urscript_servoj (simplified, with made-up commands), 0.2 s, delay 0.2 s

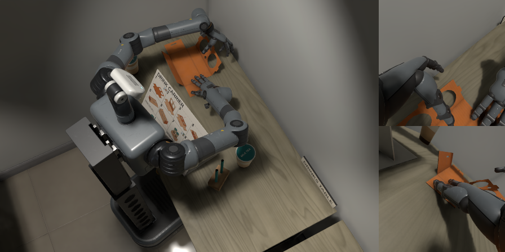R joints 72 27 -99 83 102 -17 -28, 515 107 -26, -1 13 -99, 13 98 13, 48, tips 71 87 86, 34 146 93, 6 156 97, -22 148 93. L joints 53 46 -44 69 89 -65 -3, 674 190 121, -30 -24 -92, -84 53 14, 96, tips 9 26 115, 28 -94 125, 6 -124 121, -14 -66 121. Torso joints 699. Base. Camera -148 -685 1792, 24 35 -90, 77 -64 -4
right: servoj([1.2529, 0.4735, -1.7235, 1.4414, 1.7801, -0.3022, -0.4896])
right: rq_move(128)
right: set_thumb([0.071, 0.087, 0.086])
right: set_index([0.034, 0.146, 0.093])
right: set_middle([0.006, 0.156, 0.097])
right: set_ring([-0.022, 0.148, 0.093])
left: servoj([0.9238, 0.7989, -0.7651, 1.2095, 1.5510, -1.1343, -0.0556])
left: rq_move(0)
left: set_thumb([0.009, 0.026, 0.115])
left: set_index([0.028, -0.094, 0.125])
left: set_middle([0.006, -0.124, 0.121])
left: set_ring([-0.014, -0.066, 0.121])
set_torso([0.699])
set_base([0.000, 0.000, 0.0000])

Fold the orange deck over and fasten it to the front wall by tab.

right: servoj([1.2830, 0.4349, -1.7943, 1.4109, 1.7273, -0.2795, -0.4177])
right: rq_move(117)
right: set_thumb([0.075, 0.081, 0.090])
right: set_middle([0.006, 0.153, 0.102])
right: set_ring([-0.023, 0.147, 0.093])
left: servoj([0.8860, 0.7812, -0.7955, 1.1809, 1.5563, -1.0766, -0.0988])
left: set_thumb([0.008, 0.030, 0.113])
left: set_index([0.028, -0.093, 0.124])
left: set_middle([0.006, -0.132, 0.118])
left: set_ring([-0.015, -0.066, 0.121])
set_torso([0.698])
set_base([0.000, 0.000, -0.0002])
